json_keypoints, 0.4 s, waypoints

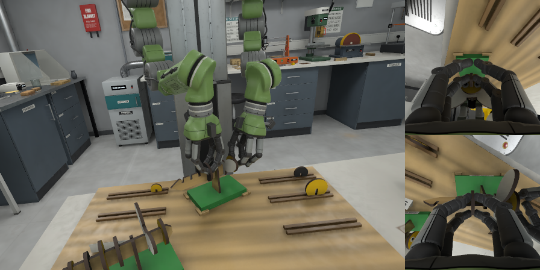R 468 -36 122, 0 2 -100, -45 89 1, 0, tips 19 -6 146, 18 9 147, -18 8 146, -18 -8 146. L 421 70 96, 12 -28 -95, 92 39 0, 0, tips 18 9 144, 18 -7 144, -18 -11 146, -18 7 147. Base. Camera 1011 -63 442, -92 4 -39, 7 99 -8
{"right": {"points": [468.1, -38.2, 241.9, 472.4, -45.2, 121.8, 463.4, -27.4, 122.1], "thumb": [18.7, -6.5, 146.3], "index": [18.4, 8.8, 146.8], "middle": [-18.4, 7.6, 146.0], "ring": [-18.4, -7.7, 145.7]}, "left": {"points": [407.2, 103.5, 210.4, 430.3, 74.3, 95.9, 411.8, 66.5, 95.9], "thumb": [18.4, 9.4, 144.0], "index": [18.4, -6.7, 144.4], "middle": [-18.4, -10.8, 146.5], "ring": [-18.4, 7.2, 146.5]}, "base": [0.0, 0.0, 0.000]}

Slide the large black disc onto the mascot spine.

{"right": {"points": [468.0, -38.5, 236.4, 472.3, -45.5, 116.2, 463.2, -27.6, 116.5], "thumb": [18.6, 19.2, 131.2], "index": [18.4, -29.0, 121.1], "middle": [-18.4, -28.6, 121.6], "ring": [-18.4, 25.2, 123.8]}, "left": {"points": [407.6, 103.4, 209.9, 430.6, 74.4, 95.4, 412.1, 66.6, 95.4], "thumb": [18.4, -12.8, 132.0], "index": [18.4, 22.2, 125.4], "middle": [-18.4, 24.0, 124.2], "ring": [-18.4, -27.8, 123.2]}, "base": [0.0, 0.1, 0.000]}
